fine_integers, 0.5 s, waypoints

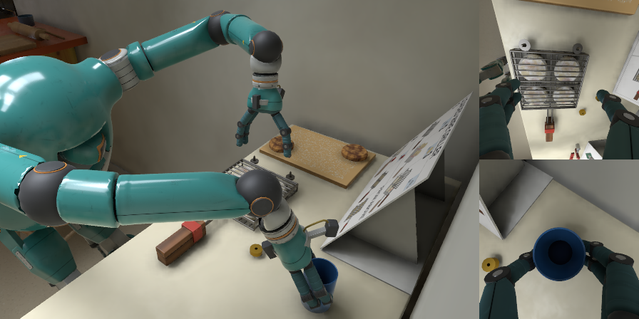R 785 -106 57, 44 20 -88, 42 -91 0, 53, tips 0 -35 146, 12 34 146, -12 34 147. L 569 176 133, 8 -17 -98, 96 -23 12, 119, tips 0 68 145, 12 -67 147, -12 -68 147. Base. Camera 832 -554 608, -34 76 -56, 91 41 0
78470,-10601,5675,-28720,-6399,-7396,5252,0,-3526,14557,1152,3436,14632,-1151,3436,14654,56854,17638,13277,23293,18154,-572,11861,0,6825,14548,1151,-6737,14696,-1152,-6754,14699,0,0,0

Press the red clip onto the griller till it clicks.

78452,-10600,5644,-28732,-6401,-7393,7391,0,-4945,14556,1152,4837,14649,-1152,4820,14657,56847,17627,13288,23294,18153,-569,11833,0,6796,14507,1152,-6739,14700,-1152,-6750,14705,9,-7,-1
